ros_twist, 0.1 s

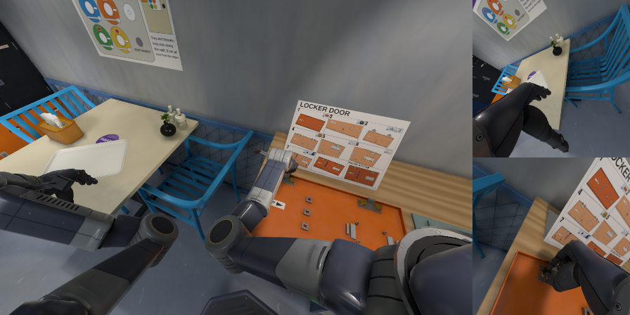R 558 -302 35, 1 0 -100, 67 -74 1, 0, tips 15 35 124, 16 56 126, 6 44 74, -10 40 66, -21 39 60. L 448 352 223, 0 0 -100, -100 0 0, 96, tips 15 12 123, 21 -106 124, 4 -106 125, -13 -107 122, -28 -104 102. Base. Camera 110 -13 667, 67 -13 -73, -19 -98 0

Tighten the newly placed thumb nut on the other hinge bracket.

right_twist: {linear: {x: 0.000, y: 0.000, z: 0.030}, angular: {x: -0.01, y: 0.00, z: 1.20}}
right_gripper: {position: 0.005}
right_thumb: {thumb_x: 0.000, thumb_y: 0.000, thumb_z: 0.000}
right_index: {index_x: 0.000, index_y: 0.000, index_z: 0.000}
right_middle: {middle_x: 0.000, middle_y: 0.000, middle_z: 0.000}
right_ring: {ring_x: 0.000, ring_y: 0.000, ring_z: 0.000}
right_little: {little_x: 0.000, little_y: 0.000, little_z: 0.000}
left_twist: {linear: {x: 0.000, y: 0.000, z: 0.000}, angular: {x: 0.00, y: 0.00, z: 0.00}}
left_gripper: {position: 0.096}
left_thumb: {thumb_x: 0.000, thumb_y: 0.000, thumb_z: 0.000}
left_index: {index_x: 0.000, index_y: 0.000, index_z: 0.000}
left_middle: {middle_x: 0.000, middle_y: 0.000, middle_z: 0.000}
left_ring: {ring_x: 0.000, ring_y: 0.000, ring_z: 0.000}
left_little: {little_x: 0.000, little_y: 0.000, little_z: 0.000}
cmd_vel: {linear: {x: 0.000, y: 0.000}, angular: {z: 0.00}}
